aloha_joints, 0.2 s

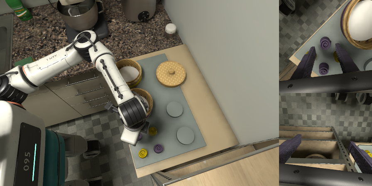R joints 124 59 -94 116 -63 105 -120, 358 -256 198, 0 0 -100, 0 100 0, 128. L joints 96 22 -85 94 97 -96 43, 451 58 90, 0 -2 -100, 49 87 -2, 53. Torso joints 361. Camera 459 -70 754, 4 41 -91, 98 -18 -3
[1.683, 0.391, -1.482, 1.643, 1.692, -1.676, 0.752, 0.42, 2.160, 1.027, -1.636, 2.021, -1.097, 1.828, -2.095, 1.00, 0.361]

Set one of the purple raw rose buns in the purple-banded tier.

[1.679, 0.377, -1.491, 1.646, 1.678, -1.672, 0.761, 0.42, 2.159, 1.027, -1.636, 2.022, -1.097, 1.827, -2.095, 1.00, 0.361]
